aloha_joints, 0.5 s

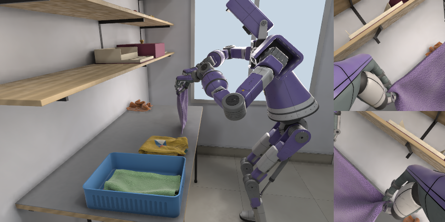R joints 115 64 -103 129 24 -46 75, 526 -143 274, 39 14 -91, 85 32 42, 0, tips 16 41 123, 23 55 126, 7 45 62, -10 43 56. L joints 64 41 -44 130 19 -73 47, 526 85 274, 42 -12 -90, -86 25 -44, 0, tips 15 -40 123, 17 -55 124, 6 -45 63, -10 -43 56. Torso joints 454. Base. Camera 320 1302 569, 21 -92 -32, -98 -21 -3
[1.115, 0.716, -0.774, 2.262, 0.334, -1.280, 0.813, 0.00, 0.015, -0.040, 0.123, 0.017, -0.055, 0.124, 0.006, -0.045, 0.063, -0.010, -0.043, 0.056, 2.007, 1.125, -1.798, 2.245, 0.415, -0.798, 1.301, 0.00, 0.016, 0.041, 0.123, 0.023, 0.055, 0.126, 0.007, 0.045, 0.062, -0.010, 0.043, 0.056, 0.454, 0.000, 0.000, 0.000]

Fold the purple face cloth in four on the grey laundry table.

[1.072, 0.732, -0.779, 2.285, 0.298, -1.264, 0.827, 0.00, 0.017, -0.054, 0.118, 0.019, -0.039, 0.117, 0.006, -0.045, 0.063, -0.010, -0.043, 0.056, 2.070, 1.161, -1.876, 2.178, 0.620, -0.565, 1.038, 0.00, 0.017, 0.056, 0.116, 0.020, 0.038, 0.117, 0.007, 0.045, 0.063, -0.010, 0.042, 0.056, 0.454, 0.000, 0.000, 0.000]
